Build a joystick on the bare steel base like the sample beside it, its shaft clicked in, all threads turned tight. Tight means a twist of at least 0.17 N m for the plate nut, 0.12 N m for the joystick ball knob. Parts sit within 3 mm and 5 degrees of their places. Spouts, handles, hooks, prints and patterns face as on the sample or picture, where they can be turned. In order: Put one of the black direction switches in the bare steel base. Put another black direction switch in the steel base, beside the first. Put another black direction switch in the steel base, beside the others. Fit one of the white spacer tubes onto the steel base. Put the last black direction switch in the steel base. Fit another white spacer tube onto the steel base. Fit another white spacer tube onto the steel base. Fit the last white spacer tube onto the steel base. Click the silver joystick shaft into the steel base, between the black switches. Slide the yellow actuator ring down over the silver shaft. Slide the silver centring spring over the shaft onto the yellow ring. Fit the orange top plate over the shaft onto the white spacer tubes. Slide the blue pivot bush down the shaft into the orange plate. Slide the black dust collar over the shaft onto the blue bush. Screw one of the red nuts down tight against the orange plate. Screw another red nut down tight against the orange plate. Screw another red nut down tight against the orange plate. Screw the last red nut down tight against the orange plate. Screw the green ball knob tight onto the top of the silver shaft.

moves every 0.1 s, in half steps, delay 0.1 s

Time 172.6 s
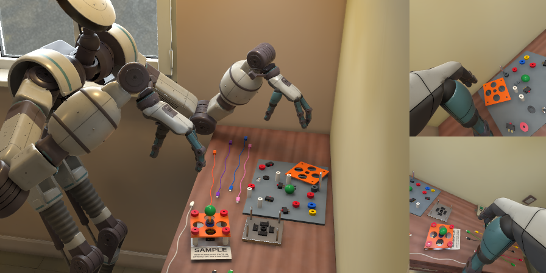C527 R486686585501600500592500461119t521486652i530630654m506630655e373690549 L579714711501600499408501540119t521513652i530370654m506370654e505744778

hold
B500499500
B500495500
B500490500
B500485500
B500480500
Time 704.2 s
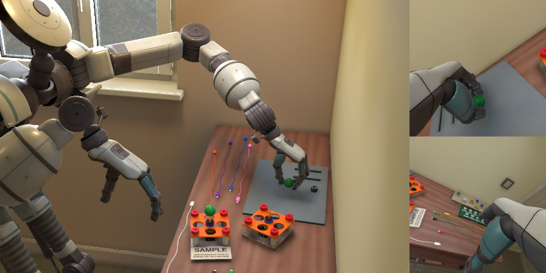C527 R461686527501600500592500461119t521486652i530630654m506630655e349690491 L575748655499600499402500521027t521467654i534418655m509421654e495656757

L458460409503434501500t501490498i499505499e538474385
L458458404503430501500m500504499e537474369
L456462405503428501500e531476360
L454468404503428501500e525484354
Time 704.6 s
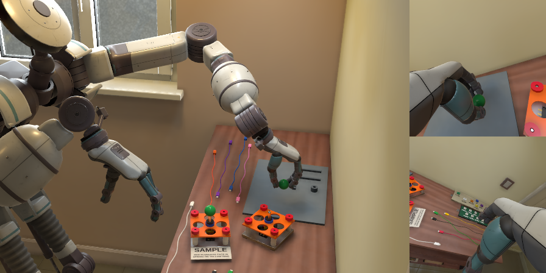C527 R461685527501600500592499461119t521486652i530630654m506630655e349690491 L568739638499600499403499477027t521467654i534418655m509421655e502650737

L456466405502428499500e517488354
L457466407502430499500e509496357
L460474415503436501500e502504368
L465478423503444501500e498508378
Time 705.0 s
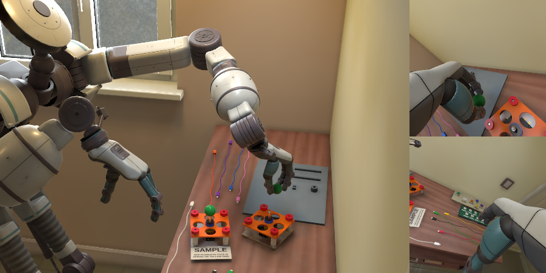C527 R461686527500600500592500461119t521486652i530630654m506630655e349691491 L559733620500600499425499434027t521467654i534418655m509421655e506648709

L470490438503452501500e494510398
L476498449501462502500e491502419
L486510465500474500500e489490438
L493518479500484500500e492494458
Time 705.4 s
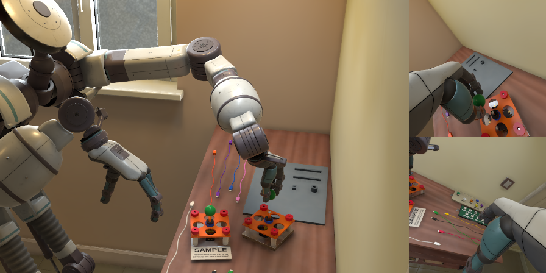C527 R461686527500600500592500461119t521486652i530630654m506630655e349691491 L552730607499600499452499412027t521467654i534418655m509421655e505649689

L495524493
L499520498t501492498
L500512500t501493498i499504499m500503498
L500504500
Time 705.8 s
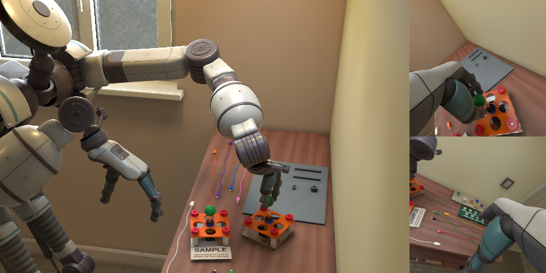C527 R461686527501600500592500461119t521486652i530630654m506630655e349690491 L551734604499600499459499409027t521467654i534418655m509421655e504650683

Lm500503499
hold
hold
L501500497
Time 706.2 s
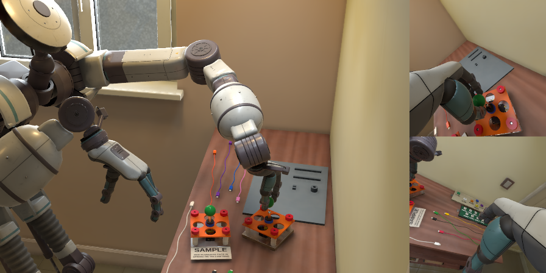C527 R461686527501600500592500461119t521486652i530630654m506630655e349690491 L551735604499600499459499409027t522467653i534418655m509421654e504650683

L504500492
L505502490
L505502490
L504504492
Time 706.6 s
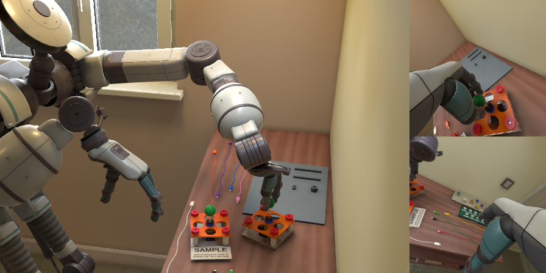C527 R461686527501600500592500461119t521486652i530630654m506630655e349690491 L552735603499600499459499409027t522467653i534418655m509421654e504650682

L502508495
L502510499
L500510500
L500506500
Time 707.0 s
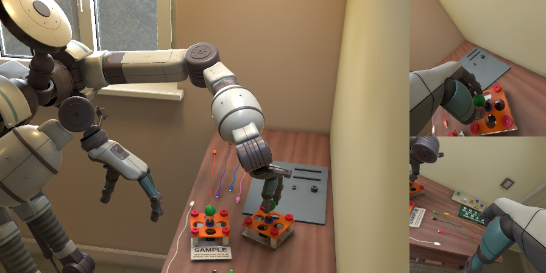C527 R461686527501600500592500461119t521486652i530630654m506630655e349690491 L552736602499600499459499409027t522467653i534418655m509421654e504652680

L498506501
L500504500
L500506500
L500506500
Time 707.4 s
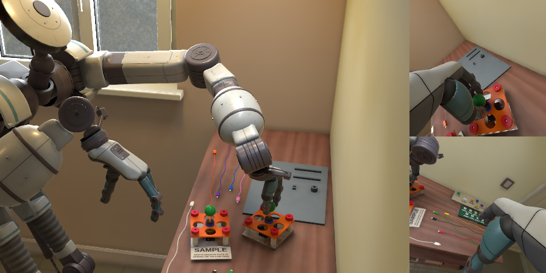C527 R461686527501600500592500461119t521486652i530630654m506630655e349690491 L552738602499600499459499409027t522467653i534418655m509421654e504652680

L500506500
Lt500492499i500505499
L500500500t500491498m500504499
hold
hold
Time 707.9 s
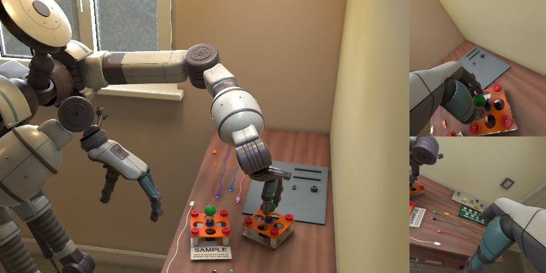C527 R461686527501600500592500461119t521486652i530630654m506630655e349690491 L552738602499600499459499409027t522467653i534418655m509421655e504653680

hold
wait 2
Lt500493499m500503499
L500502500500512500500t500494499i499504499
L500502500500526500500m500502499
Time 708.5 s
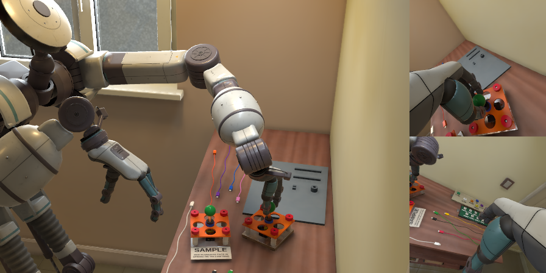C527 R461686527501600500592500461119t521486652i530630654m506630655e349690491 L552738602499600499458499409027t522467653i534418655m509421655e504653680

L502502499500546500500
L503504501500566500500t500493499m500503499
L503504501500578500500
L503502501500580500500t501492499i499505499
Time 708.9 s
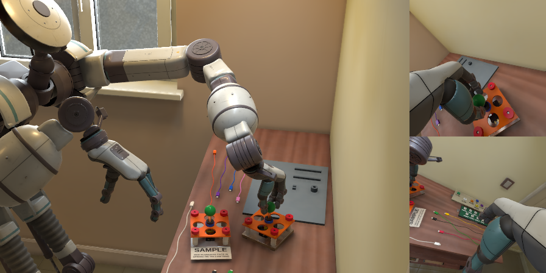C527 R461686527501600500592500461119t521486652i530630654m506630655e349690491 L552738602499600500429499430027t521467653i534418655m509421654e505650687

L503504501498578501500t501491498m499504499
L503504501498578501500t501492498
L503504501498578501500m500503499
L502504499498580501500t500493499
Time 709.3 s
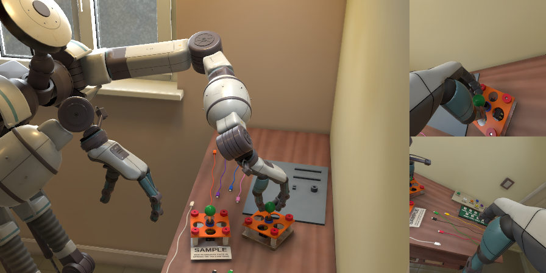C527 R461686527501600500592499461119t521486652i530630654m506630655e349690491 L553738602499600501403499477026t521467653i534418655m508421654e506648703

L502504499498580501500
L503504501496580501500t500492498
L503504501496580501500
L502504499496578501500
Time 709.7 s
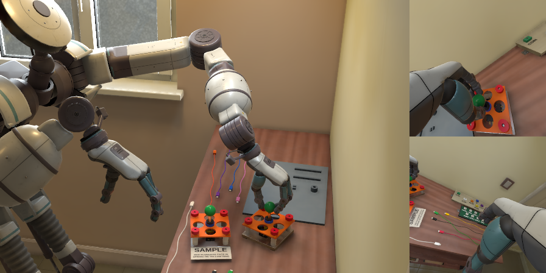C527 R461686527501600500592499461119t521486652i530630654m506630655e349690491 L553737602499600501405499532026t521467653i534418655m509421654e505650719

L502504499498574501500
L500504500499570503500t501491499m500504499
L500504500499566503500t501490498
L500504500499564503500i499506498m500504498
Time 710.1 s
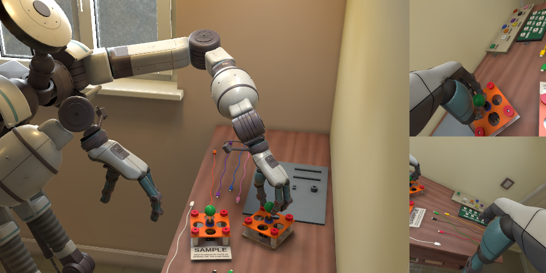C527 R461686527501600500592499461119t521486652i530630654m506630655e349690491 L553737602499600501433499574026t521466653i534418655m509421654e505654729

L500506500499564503500t501491498m500503499
L500506500499564503500t501492499i500505499
L499504498497566503500t501492498m500505499
L499506498499566503500t501490498i499506499m500505498
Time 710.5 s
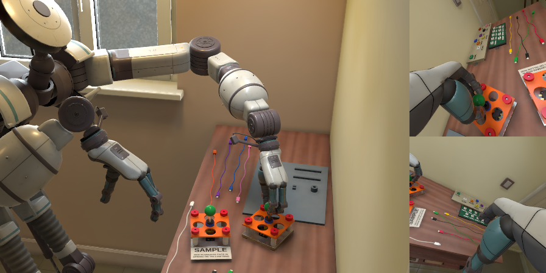C527 R461686527501600500592499461119t521486652i530630654m506630655e349690491 L553737602500600501472499596026t521466653i534418655m509420654e505660731

L499506496499566503500t501491498
L497504497499558503500t501492498
L497504499499548504500i499505499m500504499
L497504499501532502500m500503499
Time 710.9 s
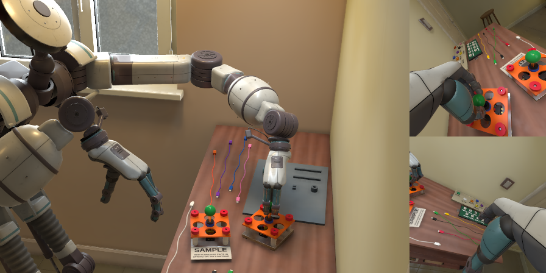C527 R461686527501600500592500461119t521486652i530630654m506630655e349690491 L553737602500600499514501599026t521467653i534419655m509421654e506671726

L497504499501516502500
hold
hold
Lt501490498m500504499
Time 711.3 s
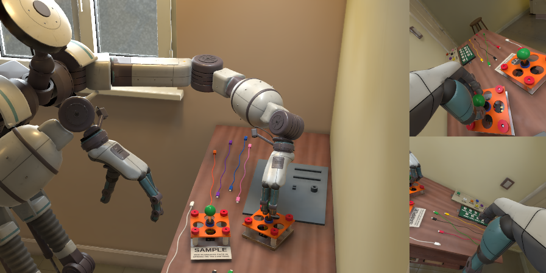C527 R461686527501600500592500461119t521486652i530630654m506630655e349690491 L553737602500600499524501597026t521467653i534419655m509421654e506674722

hold
L497502499
L497500499
L497498499
hold
L497496499
L496494499t501491498m500503499
hold
Lt501492499
L498498501i500504499
hold
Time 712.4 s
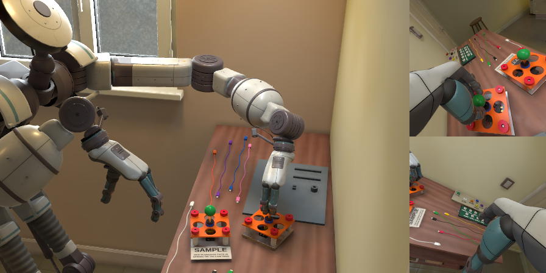C527 R461686527501600500592500461119t521486652i530630654m506630655e349690491 L553737602499600500524501597027t521467653i534419655m509421654e506674722

Lt501492498
Lm500503499
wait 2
L496498501t500496499i500502499m500501499
L495498504498496501500t500500501i500501500m500501500
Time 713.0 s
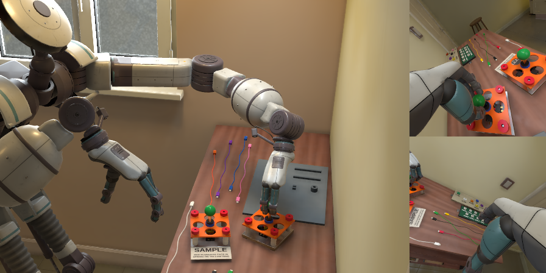C527 R461686527501600500592500461119t521486652i530630654m506630655e349690491 L553737602499600499524501597026t521467653i534419655m509421655e506674722

L495496504498486501500t500501500i500499500m500499500
L494496502498472501500
L494496500500456500500t501501500i500499500m500499500
L496496501500442500500t501501500i500498500e494462538
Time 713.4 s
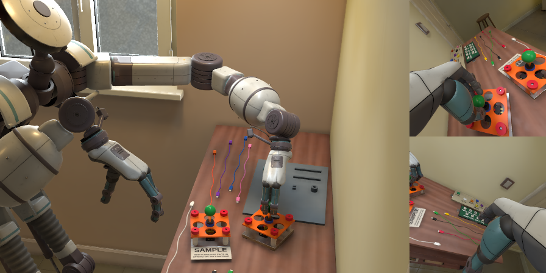C527 R461686527501600500592500461119t521486652i530630654m506630655e349690491 L553737602500600499512501599030t520468653i534418655m509418655e506673726

L497496499498436501500t501505500i500495500m500496499
L500498500498434501500t500507500i500493500m500491499e494448525
L498500501498436501500t500505500i499494500m500490499
L498500501500436500500m500494500e497478510
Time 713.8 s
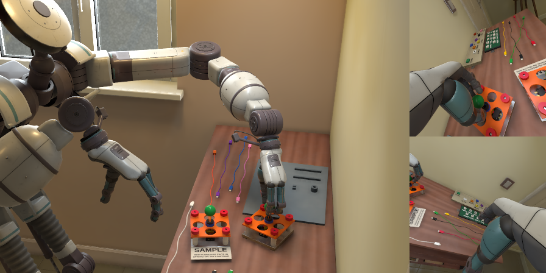C527 R461686527501600500592500461119t521486652i530630654m506630655e349691491 L552737602500600499469501595041t521473653i534412655m509412654e505665732

L497502499500436500500m500499500
L499502498500434500500m500502500
L501498497500432500500
L499498498500430500500
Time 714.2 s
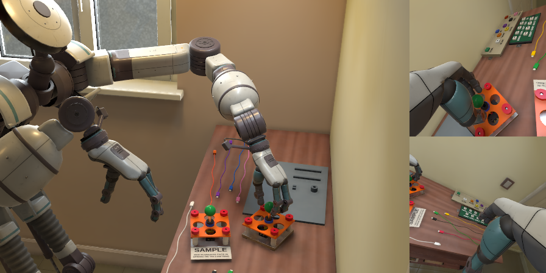C527 R461686527501600500592500461119t521486652i530630654m506630655e349691491 L552737602499600499431501573045t521475653i533410655m509409654e504661732

L497500499501424497500
L497500499501418497500e510490437
L499500496502410499500
L501498496502406499500e510492408
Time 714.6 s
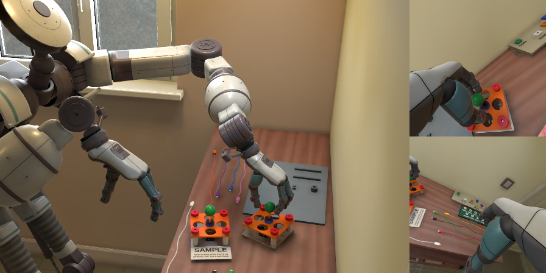C527 R461686527501600500592500461119t521486652i530630654m506630655e349691491 L551737602500600498404500528044t521475653i533410655m509410654e506661725

L499504496504404499500
L501500496504404499500e504494391
L501498496504404501500e499494388
L501496496504404501500
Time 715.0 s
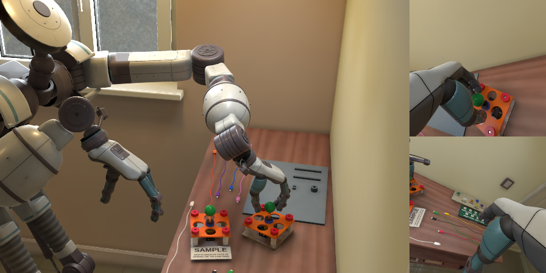C527 R461686527500600500592500461119t521486652i530630654m506630655e349691491 L552737602500600499407499464044t521475653i533410655m509410654e507660707

L501498497504408499500e492504397
L502502499502416499500t500498500i500503500m500501500e488484405
L502500499502434499500t500499500i500501500e486468422
L502498499503452501500t501492499i500504499m500503499e485468439
